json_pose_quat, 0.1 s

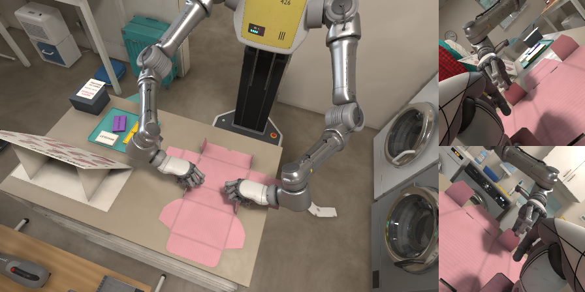R 737 -85 61, 12 40 -91, -7 92 39, 28, tips 15 19 123, 17 80 123, 7 47 80, -11 43 71. L 735 74 62, 13 -39 -91, 3 92 -39, 28, tips 15 -20 123, 17 -80 123, 7 -47 81, -11 -43 71. Base. Camera 1080 91 896, -53 -14 -84, -32 94 5
{"right": {"position": [0.737, -0.085, 0.061], "rotation": [0.067, -0.020, 0.977, 0.203], "gripper": 0.028, "thumb": [0.015, 0.019, 0.123], "index": [0.017, 0.080, 0.123], "middle": [0.007, 0.047, 0.080], "ring": [-0.011, 0.043, 0.071]}, "left": {"position": [0.735, 0.074, 0.062], "rotation": [0.069, 0.003, 0.978, -0.199], "gripper": 0.028, "thumb": [0.015, -0.020, 0.123], "index": [0.017, -0.080, 0.123], "middle": [0.007, -0.047, 0.081], "ring": [-0.011, -0.043, 0.071]}, "base": [0.000, 0.000, 0.000]}

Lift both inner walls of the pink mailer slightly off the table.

{"right": {"position": [0.726, -0.129, 0.068], "rotation": [0.067, -0.018, 0.986, 0.152], "gripper": 0.026, "thumb": [0.014, 0.021, 0.122]}, "left": {"position": [0.730, 0.119, 0.063], "rotation": [0.068, 0.002, 0.986, -0.149], "gripper": 0.027, "thumb": [0.014, -0.020, 0.122], "index": [0.017, -0.081, 0.123], "middle": [0.006, -0.048, 0.081]}}
